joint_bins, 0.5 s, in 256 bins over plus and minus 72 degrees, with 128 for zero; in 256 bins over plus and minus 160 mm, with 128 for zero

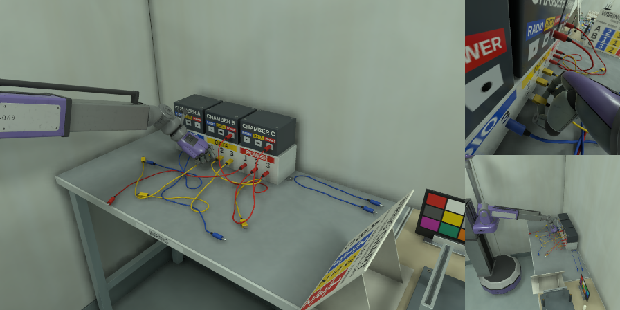R joints -13 71 261 -44 -57 121, 846 73 785, 39 11 -91, 19 -98 -4, 0, tips 18 34 104, 19 61 104, 7 33 73, -8 29 66, -17 31 58. Torso joints 714. Base. Camera 71 -849 1423, 62 63 -46, 70 -71 -2

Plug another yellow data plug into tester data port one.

128 128 133 127 128 129 0 128 128 128 128 128 128 128 128 128 128 128 128 128 128 128 128 128 128 128
